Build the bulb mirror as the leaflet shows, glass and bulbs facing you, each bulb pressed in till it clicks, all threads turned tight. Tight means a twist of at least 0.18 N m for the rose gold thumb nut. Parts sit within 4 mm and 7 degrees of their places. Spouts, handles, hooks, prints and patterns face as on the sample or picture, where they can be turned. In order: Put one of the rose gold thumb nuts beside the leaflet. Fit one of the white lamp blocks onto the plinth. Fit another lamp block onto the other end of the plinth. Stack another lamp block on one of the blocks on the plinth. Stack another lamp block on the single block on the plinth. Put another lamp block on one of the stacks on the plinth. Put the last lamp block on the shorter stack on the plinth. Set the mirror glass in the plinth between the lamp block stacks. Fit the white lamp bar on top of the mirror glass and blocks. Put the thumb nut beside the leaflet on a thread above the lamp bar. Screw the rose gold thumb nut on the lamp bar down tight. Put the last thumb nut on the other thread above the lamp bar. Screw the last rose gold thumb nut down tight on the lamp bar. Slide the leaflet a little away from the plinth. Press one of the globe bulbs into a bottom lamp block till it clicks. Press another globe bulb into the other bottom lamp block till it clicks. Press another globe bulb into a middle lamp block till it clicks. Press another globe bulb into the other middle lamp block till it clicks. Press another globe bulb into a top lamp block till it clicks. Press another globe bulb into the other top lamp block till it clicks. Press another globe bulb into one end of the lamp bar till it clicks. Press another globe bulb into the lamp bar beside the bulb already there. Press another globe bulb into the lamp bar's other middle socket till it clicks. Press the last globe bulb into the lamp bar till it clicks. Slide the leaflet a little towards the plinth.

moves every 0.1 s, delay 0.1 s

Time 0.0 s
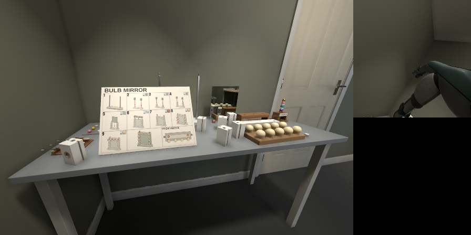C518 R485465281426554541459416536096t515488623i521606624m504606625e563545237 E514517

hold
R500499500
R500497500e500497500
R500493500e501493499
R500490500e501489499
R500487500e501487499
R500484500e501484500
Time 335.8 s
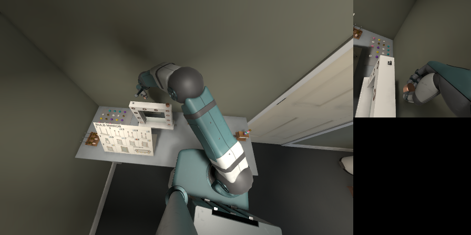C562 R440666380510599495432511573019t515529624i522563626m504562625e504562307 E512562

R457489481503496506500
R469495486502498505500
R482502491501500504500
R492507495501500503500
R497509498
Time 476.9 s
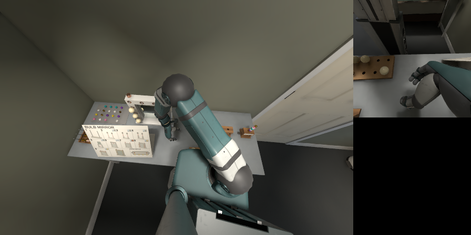C562 R503703322565574515462550422046t516516624i521577626m504577626e500570311 E512562

R543508474485498496500
R544508473485500496500
R543507473485501497500
R543507473485503498500
R542507473485505499500
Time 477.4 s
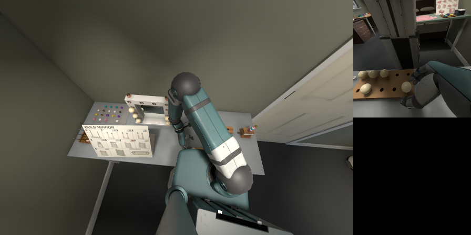C562 R526707307570571496465529411046t516516624i521577626m504577626e506576320 E512562

R542507473485507500500
R540506474485510502500
R536506475486511503500
R531505477487512503500
R527505479489514503500
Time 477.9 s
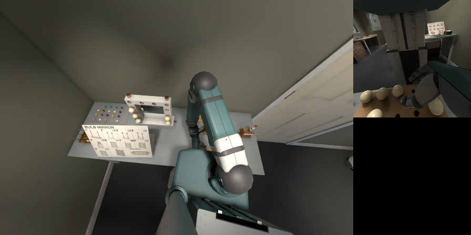C562 R549711291563568462448501415046t516516624i521577626m504577626e529589335 E512562

R523504482491514504500
R518503485494512504500
R513502488495510503500
R508501492496507502500
R504501496498504501500
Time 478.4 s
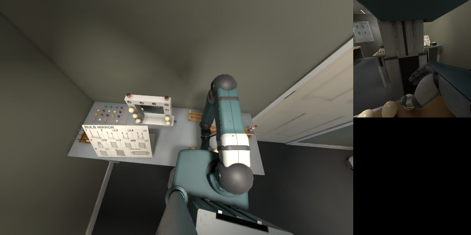C562 R557712283549566443432488428046t516516624i521577626m504577626e548595338 E512562

hold
R500500500
hold
hold
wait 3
R500504500
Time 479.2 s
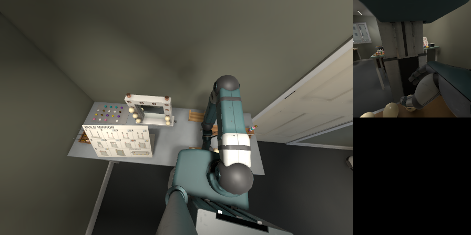C562 R558712282548565441431487429046t516516624i521577626m504577626e551596338 E512562

R500509499
R501516499500501500500
R501521500
R501522500
R500519499
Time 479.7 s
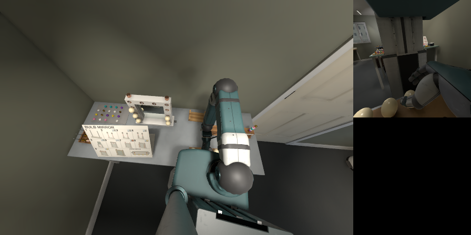C562 R558719282547565441430487430046t516516624i521577626m504577626e552602339 E512562

R500514499500500500500
R500510500
hold
hold
hold
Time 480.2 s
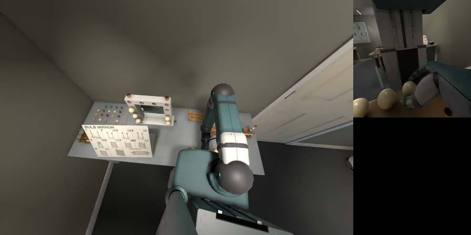C562 R558725282547565440430486430046t516516624i521577626m504577626e552610340 E512562

Rt500505500i500494500m500494500
hold
Ri500494500m500494500
Rt499504500i500494500m500494500
Rt499504500i500494500m500494500
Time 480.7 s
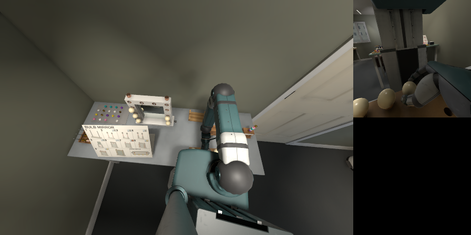C562 R558725282547565441430487430036t516520624i521571626m504571626e552609340 E512562

Rt499500500i500498500m500499500
Rt500508499i500495499m500498499
Rt501515497i500491497m500496498
Rt502520495i500488496m501494497
hold
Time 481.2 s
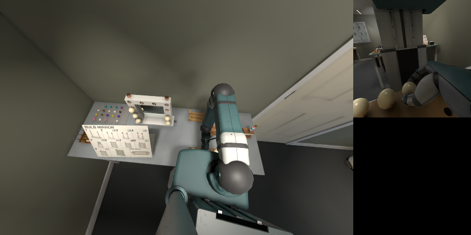C562 R558725282547565441430487430032t515521625i521568626m504569626e552609340 E512562

Rt502520495i499487497m500493498
hold
hold
hold
R500497500
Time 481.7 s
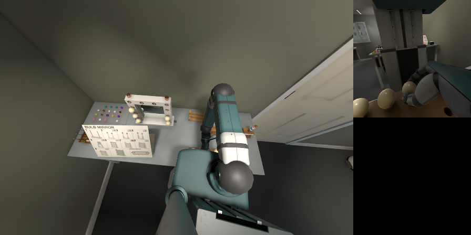C562 R558725282547565441430487430031t515522624i521568626m503569625e552609340 E512562

R501493501
R501487501
R500483500500500501500
R500479500
R500478500
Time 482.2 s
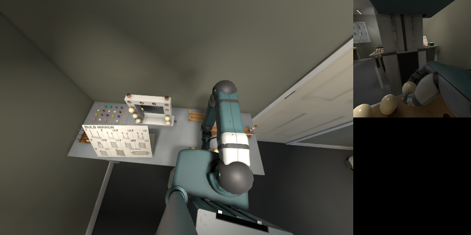C562 R558719282546566441430486430031t515522624i521568626m503569625e552604340 E512562

R500483500
R500490500
hold
R500499500
hold
